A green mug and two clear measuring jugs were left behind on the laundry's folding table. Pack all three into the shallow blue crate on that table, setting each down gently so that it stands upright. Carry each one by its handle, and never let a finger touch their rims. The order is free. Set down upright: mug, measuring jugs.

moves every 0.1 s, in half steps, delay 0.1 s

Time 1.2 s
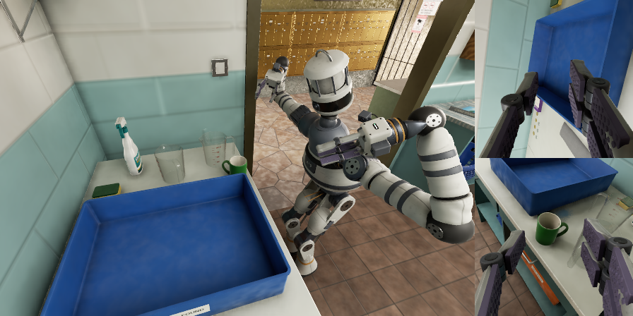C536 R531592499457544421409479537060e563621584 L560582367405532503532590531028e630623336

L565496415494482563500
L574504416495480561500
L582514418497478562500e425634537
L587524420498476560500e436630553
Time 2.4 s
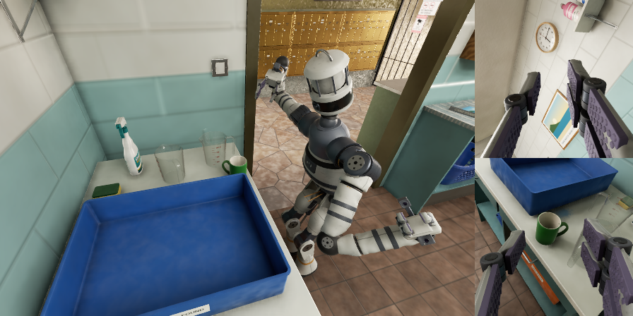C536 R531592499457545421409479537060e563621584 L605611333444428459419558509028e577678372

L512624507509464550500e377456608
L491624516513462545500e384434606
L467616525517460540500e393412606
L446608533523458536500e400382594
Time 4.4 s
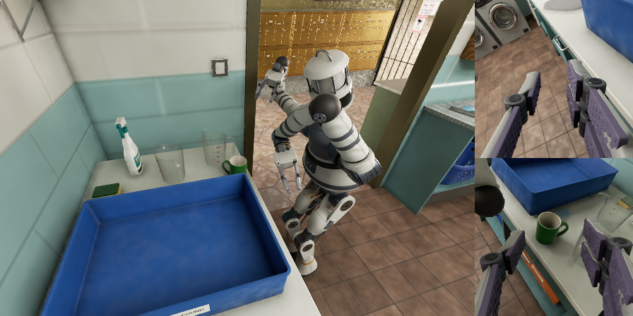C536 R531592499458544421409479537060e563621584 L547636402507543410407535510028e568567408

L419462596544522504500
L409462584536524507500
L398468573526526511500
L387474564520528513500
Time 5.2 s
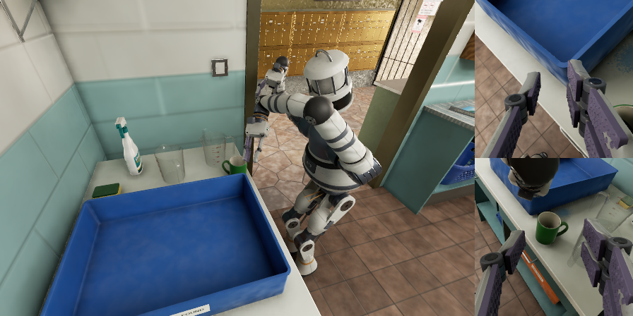C536 R531592499457544421410479537060e563621584 L504627428469566432417516553028e561573413

L367514525499542517500e468536508
L367520520499544517500
L370526518501544518500
L372530514505544519500
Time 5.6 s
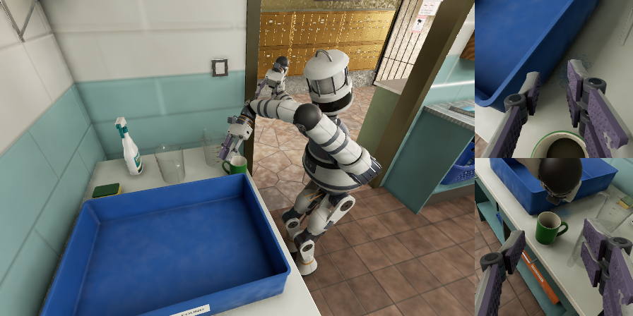C536 R531592499457544421410479537060e563621584 L483630432448562441431510571028e555580415

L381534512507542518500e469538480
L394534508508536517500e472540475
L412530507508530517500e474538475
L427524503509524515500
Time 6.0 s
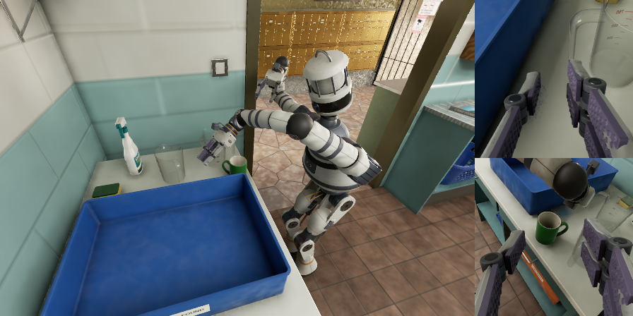C536 R531592499457544421410479537060e563621584 L462636434430558458449501586028e550588413

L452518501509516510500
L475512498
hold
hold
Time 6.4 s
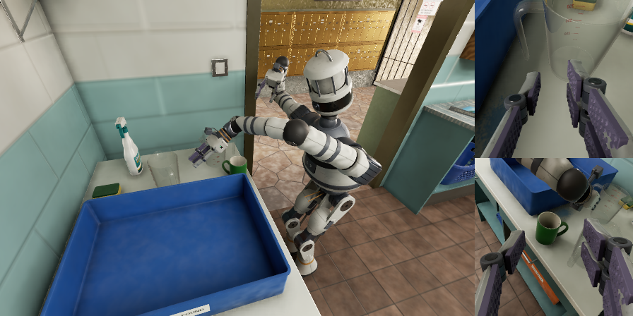C536 R531592499457544421409479537060e563621584 L456638435425556465455496589028e548591411

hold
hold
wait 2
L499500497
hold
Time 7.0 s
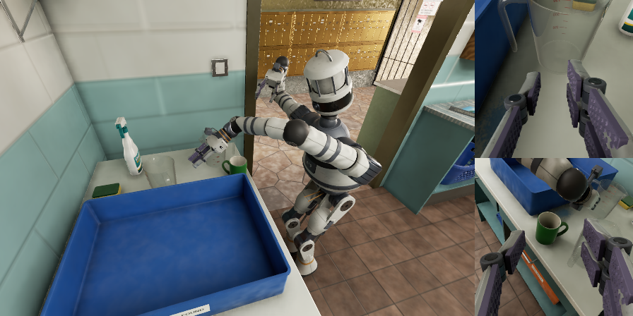C536 R531592499458544421409479537060e563621584 L456638435425556465455495589028e548591411

hold
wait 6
L501502483498498504497
L503504464496494505500
L499504443494490508500
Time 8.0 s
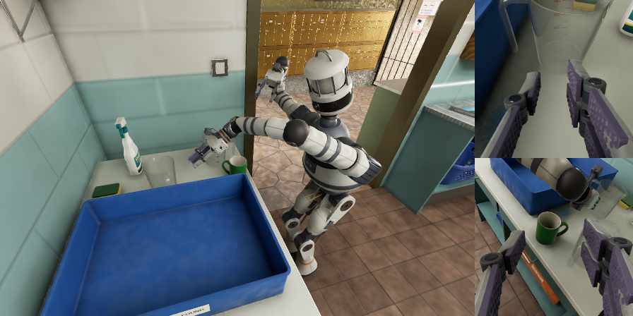C536 R531592499458544421409479537060e563621584 L456639433425555464454495589028e549590409

L491504435494488508500
L482506436496488509500
L477508442497488507500e490520483
L477510453496490505500e490522489
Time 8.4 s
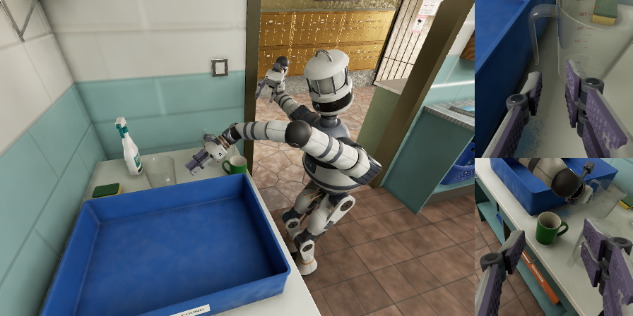C536 R531592499457544421409479537060e563621584 L454640421424549457448495585025e548591406

L480508465497494503500
L489502480
L497504492499498502500
hold
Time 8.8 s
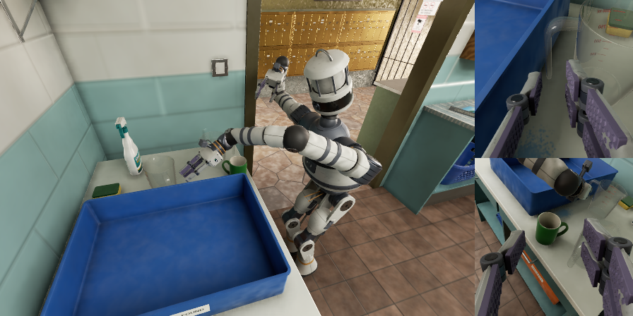C536 R531592499458544421409479537060e563621584 L451641415425547453445496583025e547593405

hold
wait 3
L499498502
hold
hold
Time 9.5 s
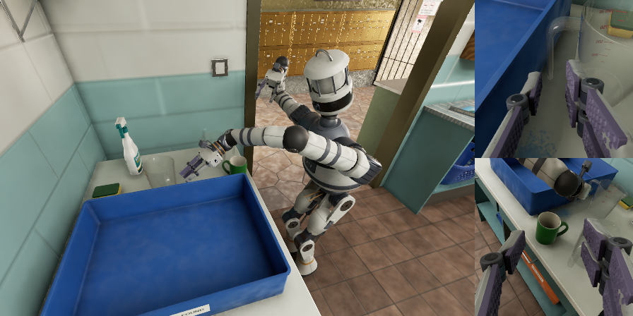C536 R531592499458544421409479537060e563621584 L451641415425547453445496583025e547593405

hold
L484512491
L468524479
L454532471
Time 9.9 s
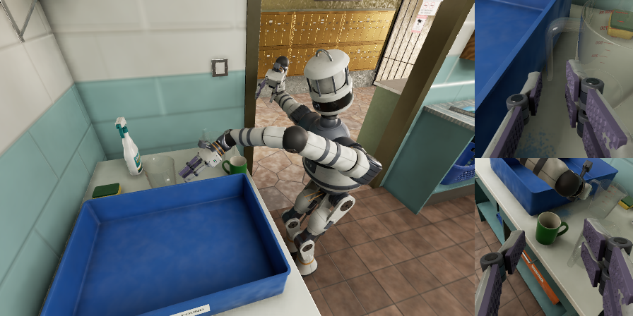C536 R531592499457544421409479537060e563621584 L447644413426547453444496583025e546596406

L450532469
L454528471
L459526473
L466522479
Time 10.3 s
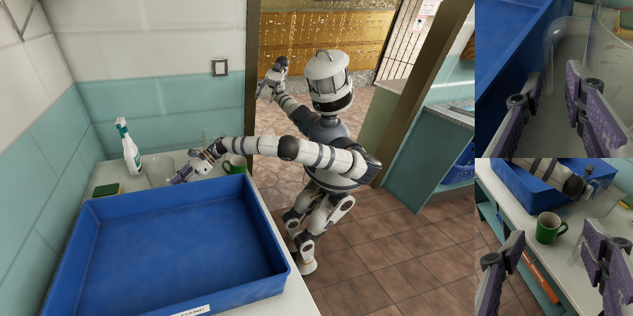C536 R531592499457544421410479537060e563621584 L440648408426547453444496583025e542606408

L471520481
L478514486
L485510489
L492504494
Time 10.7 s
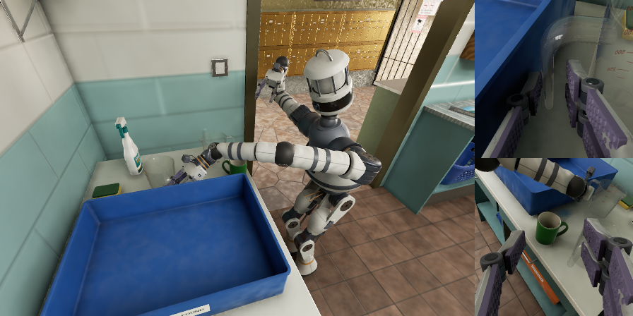C536 R531592499457544421410479537060e563621584 L435651405426547453445496583025e541612410

hold
L498500499500498500500
L499502502500498500475
L499502502
